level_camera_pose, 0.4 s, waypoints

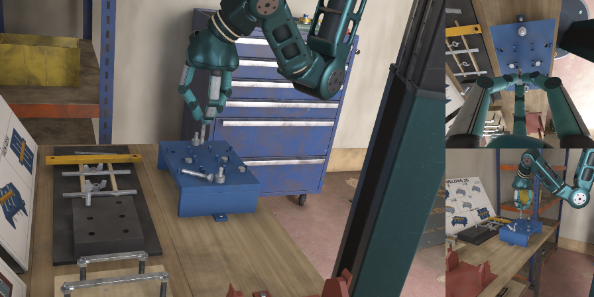R 3 284 802, -1 100 0, 96 1 -29, 7, tips 0 -12 151, 10 6 151, -10 6 151. Base. Camera 442, 5 40 92, 99 -13 0
R501571451499600500596501471007t500500500i500500500m500500500 B500500500

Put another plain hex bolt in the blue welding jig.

R514574466500600500598500481000t500515492i481489487m519489487
